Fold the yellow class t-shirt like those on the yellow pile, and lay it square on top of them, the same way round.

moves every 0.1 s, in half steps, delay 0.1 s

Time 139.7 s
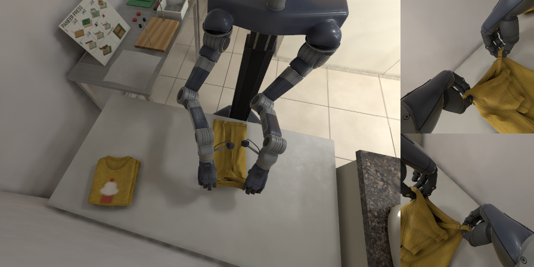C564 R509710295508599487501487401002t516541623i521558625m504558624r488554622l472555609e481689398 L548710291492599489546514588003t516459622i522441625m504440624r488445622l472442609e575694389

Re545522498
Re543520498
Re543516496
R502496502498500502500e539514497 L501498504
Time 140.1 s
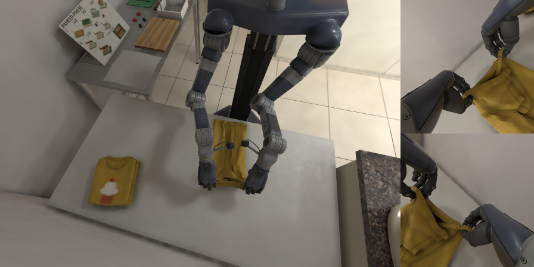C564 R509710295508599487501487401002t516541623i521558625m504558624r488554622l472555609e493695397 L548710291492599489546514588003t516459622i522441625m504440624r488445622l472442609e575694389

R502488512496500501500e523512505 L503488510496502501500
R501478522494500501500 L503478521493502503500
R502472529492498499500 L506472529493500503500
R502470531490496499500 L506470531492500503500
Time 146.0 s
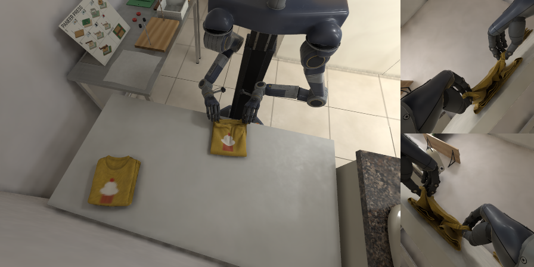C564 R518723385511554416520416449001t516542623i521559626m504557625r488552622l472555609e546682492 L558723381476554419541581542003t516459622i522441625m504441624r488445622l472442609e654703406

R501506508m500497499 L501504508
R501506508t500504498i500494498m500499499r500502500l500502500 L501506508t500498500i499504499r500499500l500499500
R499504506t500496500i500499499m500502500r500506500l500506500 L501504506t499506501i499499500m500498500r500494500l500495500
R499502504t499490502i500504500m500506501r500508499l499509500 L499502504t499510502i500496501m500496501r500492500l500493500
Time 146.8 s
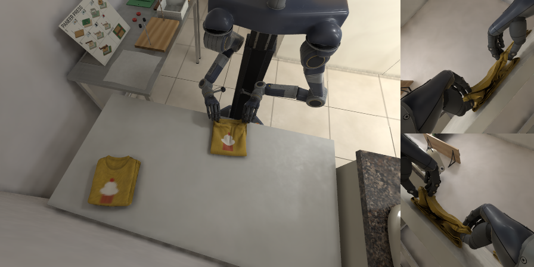C564 R518725387511554416520416449018t515530625i521563625m504564626r488562622l472564609e546682492 L558725383476554419541581542018t515469624i521437626m504437625r488437622l472434609e653703406

Rt500498500i500503500m500502500r500504500l500503500 Lt500503500i500497500m500497500r500496500l500497500
R500500502 L502498502
R499498506t500497500i500503500m500503500r500504500l500503500 L501498506
R501498510 L501498510t500502500i500498500m500498500l500498500
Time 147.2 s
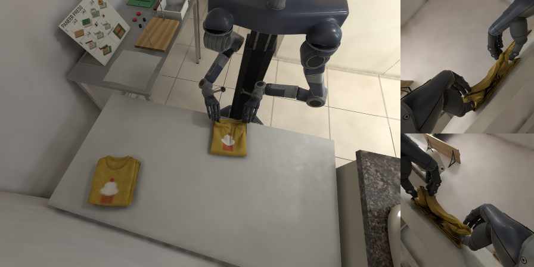C564 R518724387511554416520416449024t515527624i521567625m504566626r488567622l473569609e546682493 L558724384476554419541581542024t515473625i521434626m504434625r488433622l472431609e653703406

R502496514 L500498514r500499500
R503496523 L503496523
R504496529e504480513 L504494531
R503494533e497474522 L503494533
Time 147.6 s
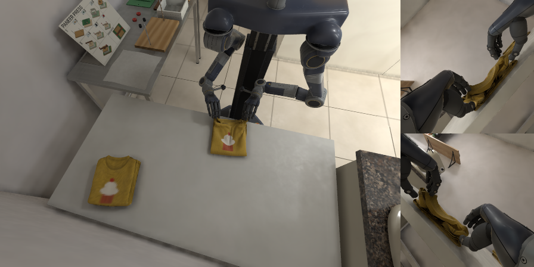C564 R518724391511554416520416449026t515526624i521567625m504567626r488568622l473569609e547679494 L559724387476554419541581542026t515474625i521433626m504433625r488432622l472430609e652704406

R501490535502500498500t500501500i500499500m500499500r500499500l500499500e499470522 L501492533502500500500t500499500i500501500m500501500r500501500l500501500
R502486531504500499500e508468517 L502486531504500499500
R503486525504502499500e519472507 L502484527506500499500
R502490514e518484499 L502490514
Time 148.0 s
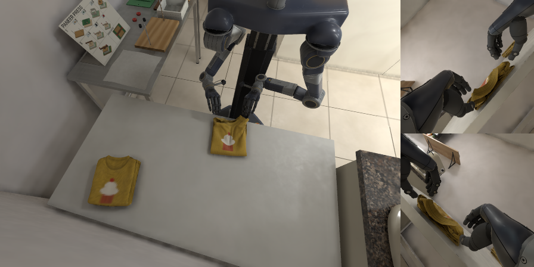C564 R519721398511555417519417447025t515527624i521567625m504566626r488567622l472569609e548673498 L559721395476556421541580543025t515473625i521433626m504434625r488433622l472431609e650705406

R501496504502500500500e508494499
L500500500
hold
hold
hold
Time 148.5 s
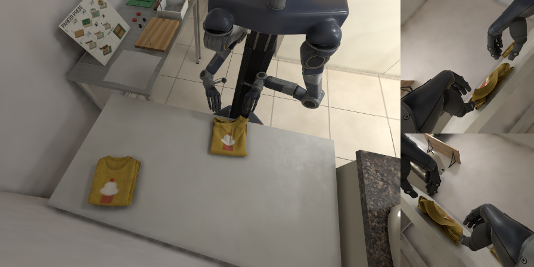C564 R519720400510557418519418446024t515527624i521566625m504566626r488567622l472569609e550671498 L559721396476557421541580544024t515473625i521433626m504434625r488433622l472431609e649705406

R500500498 L500500498
R501500496 L499500496 B498499500
R501500494 L499500494 B497499500
R501500494 L501500494 B496499500
R501500490 L501500490 B495498500
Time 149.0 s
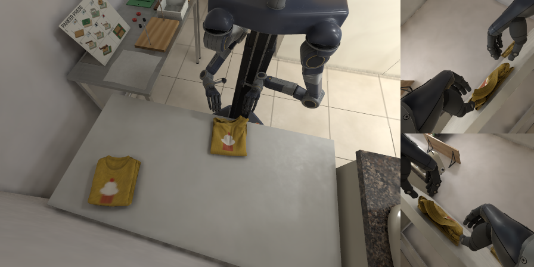C564 R519720399510557418519418446024t515527624i521566625m504566626r488567622l472569609e550671498 L559721396476557421541580544024t515473625i521433626m504434625r488433622l472431609e649705407

R502500488 L502500486 B494498500
R500500486 L500498486 B493498500
R500500484 L500498484 B492497500
R501500482 L503500482 B491497500
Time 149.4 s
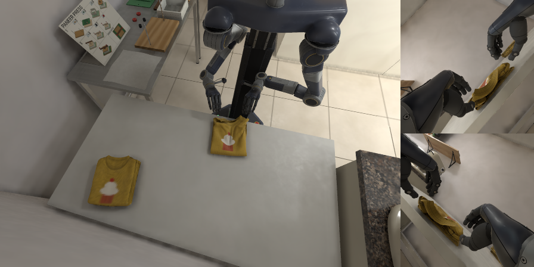C564 R519721399510557418519418446024t515527624i521566625m504566626r488567622l472569609e549673501 L559720396476557421541580544024t515473625i521433626m504434625r488433622l472431609e652704410

R501500480 L503500480 B491497500
R501500478 L501500478 B490496500
R501498476 L501500476 B489496500
R501498476 L501500476 B488496500
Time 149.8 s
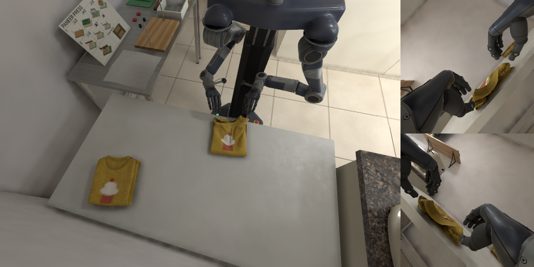C564 R519721399510557418519418446024t515527624i521566625m504566626r488567622l472569609e548676503 L559721395476557421541580544024t515473625i521433626m504434625r488433622l472431609e653703414

R504500474 L504500474 B487495500
R504500472e489516494 L504500472 B486495500
R502498472e486516496 L502500472 B486495499
R502498472 L502498472 B486495499
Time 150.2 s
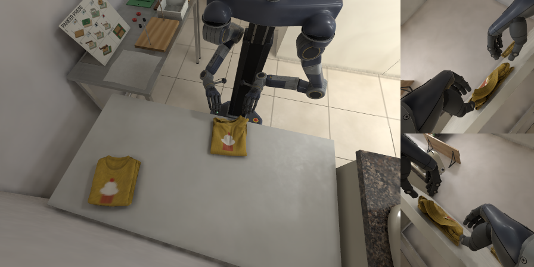C564 R519721399510557418519418446024t515527624i521566625m504566626r488567622l472569609e546679508 L559721395476557421541580544024t515473625i521433626m504434625r488433622l472431609e656701420

R502500470 L502498470 B485495500
R503500468 L503500468 B485495500
R502500470 L503500468 B485495500
R502500470 L503500468 B484495500
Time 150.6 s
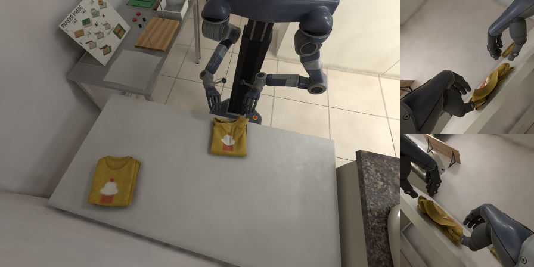C564 R519721399510556418519418446024t515527624i521566625m504566626r488567622l472569609e544683513 L559721395476557421541580544024t515473625i521433626m504434625r488433622l472431609e658699427

R503500468 L503500468 B484494500
R503500468 L503498468 B485494500
R503498468 L503498468 B485495500
R503498468 L503500468 B484495500
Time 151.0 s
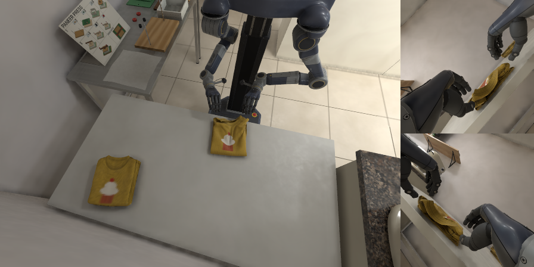C564 R519721399510557418519418446024t515527624i521566625m504566626r488567622l472569609e541688517 L559720395476557421541580544024t515473625i521433626m504434625r488433622l472431609e659698435

R504500470e482520487 L505500468 B484495500
R502500470e480520487 L502500470e503496494 B485495500
R502500470 L502500472 B486495500
R502500470 L502500472 B486495500
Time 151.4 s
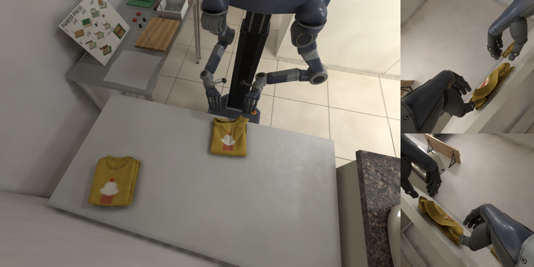C564 R519721399510557418519418446024t515527624i521566625m504566626r488567622l472569609e536694521 L559721395476557421541580544024t515473625i521433626m504434625r488433622l472431609e660697443

R502498472 L502500472 B486495500
R501498476 L502500474 B487495500
R501500476 L503498476 B488495500
R501500476 L503498476 B488496499
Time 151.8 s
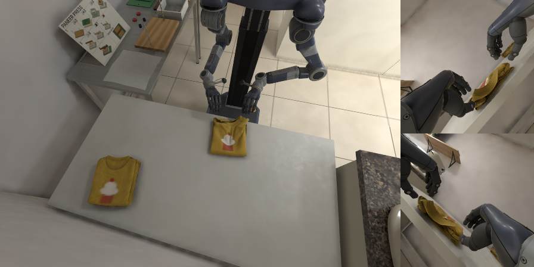C564 R519721399510557418519418446024t515527624i521566625m504566626r488567622l472569609e533696524 L559721395476557421541580544024t515473625i521433626m504434625r488433622l472431609e660697449

R501500478 L501500478 B489496499
R503498480 L501500480 B490496500
R503498482 L501498482 B491497501
R500500484 L500498484 B491497500
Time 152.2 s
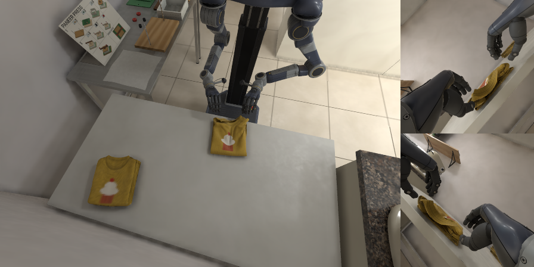C564 R519721399510557418519418446024t515527624i521566625m504566626r488567622l472569609e531699525 L559721395476557421541580544024t515473625i521433626m504434625r488433622l472431609e660696454

R502500486 L502500484 B492497500
R502498488 L502500488 B493498500
R499500490 L501498490 B495499500
R501500492 L501500492 B496499500
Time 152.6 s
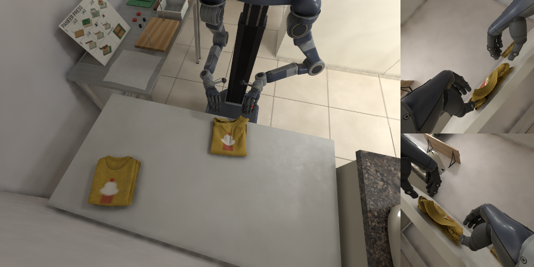C564 R519721400510557418519418446024t515527624i521566625m504566626r488567622l472569609e529701527 L559721396476557421541580544024t515473625i521433626m504434625r488433622l472431609e659697458

R501500494 L501500494 B497499500
R499500496 L499498496 B498499500
hold
L500500500
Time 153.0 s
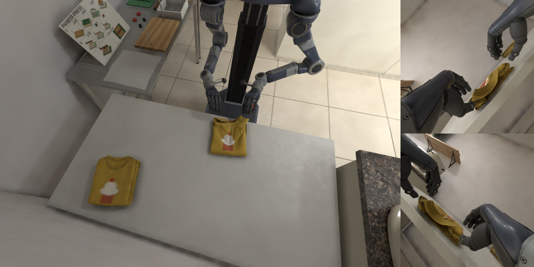C564 R519721399510557418519418446024t515527624i521566625m504566626r488567622l472569609e528702527 L559720395475557421541580544024t515473625i521433626m504434625r488433622l472431609e659697460

hold
hold
hold
hold
R498484500508498501500t500505500i500495500m500494500r500494500l500495500 L504482499508500499500t500494500i500506500m500505500r500506500l501506500
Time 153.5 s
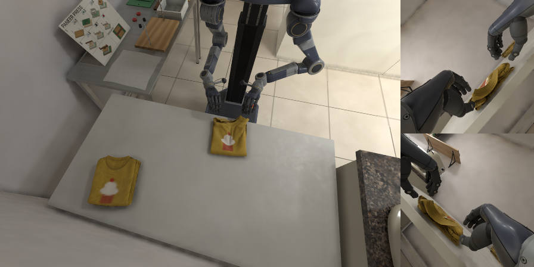C564 R519721399510557418519418446024t515527624i521566625m504566626r488567622l472569609e528702527 L559721395476557421541580544024t515473625i521433626m504434625r488433622l472431609e659697460

R497466495516496502500 L509466493516500498500
R493456491520496501500t500505500i500494500m500494500r500494500l500494500 L509460491520500499500t500495500i500507500m500505500r500506500l500506500
R492456489520496501500t500505500i500495500m500496500r500495500l500495500 L508460489523500497500t500495500i500505500m500505500r500505500l500505500
R492458485522496501500t500502500i500498500m500499500 L508460483525500497500t500495499i500503499m501502500
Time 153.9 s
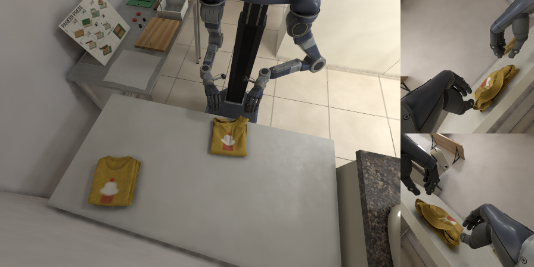C564 R518714398512566426522426437013t515532624i521561626m504560626r488561622l472562609e521704527 L561714394476566429542573554012t515467625i521440626m504439625r488440622l472438609e661695463

R493464481526498502500t501505499i500497499m500498499 L509462479527500498500t500498500m500502500e495504493
R491472477530498502500t500502500i500498500 L508470475527500498500t500499500e489508478
R488480472530498502500t500503499i500498499 L504476472529500496500e478514471
R488484468530498502500t500507498i500496499m500498500 L503482468529498494500m500501500e462526472
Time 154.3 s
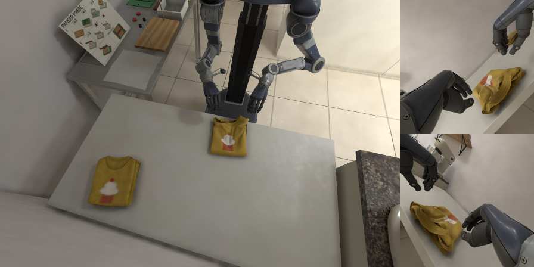C564 R516707393512582443525442422005t515537624i521557625m504557625r488558622l472560609e517710510 L563707388478582447544557570007t515464624i521443625m504442625r488442622l473440609e658697460

R489484464530498502500t500499500i500501500m500500501 L499484465529498494500i500500501e440538481
R491486466524498501500i500502501 L499488467525500495500e428542492
R494492471520496501500i500502501m500501500 L499486467519500497500e408546507
R495494475518496503500 L504496474517498496500e371552538
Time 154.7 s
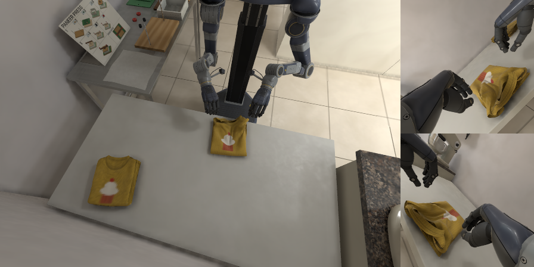C564 R514705385512591461527459413006t515537624i521558625m504557626r488558622l472560609e510713490 L563704380482591463545541579006t515464625i521442626m504443625r488442622l473440609e642706458

R497494481512498502500 L509518493517498496500e345546579
R497496490506500501500 L506520503511498495500e327524591
R499496494504500501500 L497496492504500499500
R499498494504500501500 L492478483e333478527
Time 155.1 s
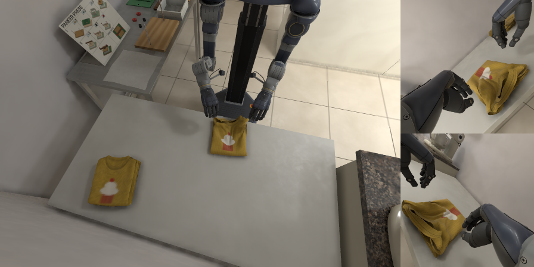C564 R513704382511594467528466410006t515536624i521557626m504558625r488558622l472560609e508712482 L564707379483595472545532583006t515464625i521443626m504443625r488442622l473440609e603712474

R499500492504500501500 L495482481e408480497
R501498490504498501500 L500494488502500500500e459490488
R501496492504498501500 L503496492504500501500e474494486
R501498496504500501500 L501496496e481494489
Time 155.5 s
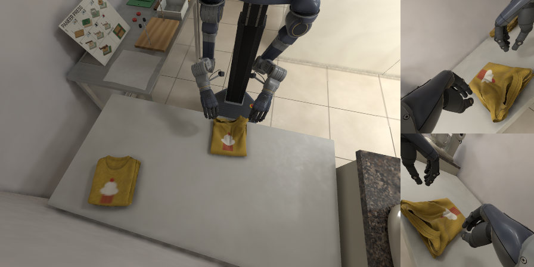C564 R513704380511595470529468410006t515536624i521557626m504558625r488558622l472560609e507711479 L563704376483595473545531583006t515464625i521443626m504443625r488442622l473440609e591709473

Le493498495
L500500502
hold
hold
hold
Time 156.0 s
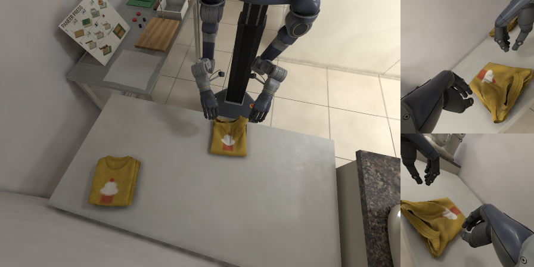C564 R513704380511595472529470409006t515536624i521557626m504558625r488558622l472560609e506711477 L563704375483595474545531584006t515464625i521443626m504443625r488442622l473440609e588708471

hold
L504500503
hold
L502498502
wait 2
